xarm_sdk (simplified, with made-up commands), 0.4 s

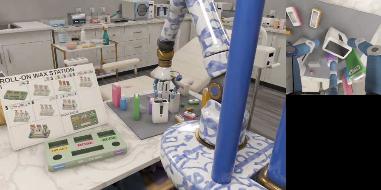R 475 -121 138, -1 0 -100, 45 89 0, 68, tips 0 -42 147, 36 21 147, -36 21 147. Base. Camera -356 624 622, 73 -55 -39, -60 -80 1
arm.set_servo_cartesian([475.2, -121.3, 138.2, -179.8, -0.4, 153.1])
arm.set_gripper_position(408)
arm.move_thumb(0.0, -42.2, 146.8)
arm.move_index(36.4, 21.1, 146.7)
arm.move_middle(-36.4, 21.0, 146.7)
base.move(0.0, 0.0, 0.0)

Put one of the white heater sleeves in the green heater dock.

arm.set_servo_cartesian([476.7, -121.4, 113.6, -179.8, -0.3, 153.2])
arm.set_gripper_position(330)
arm.move_thumb(0.0, -35.0, 146.8)
arm.move_index(30.0, 17.5, 146.8)
arm.move_middle(-30.0, 17.5, 146.8)
base.move(0.1, 0.0, 0.0)
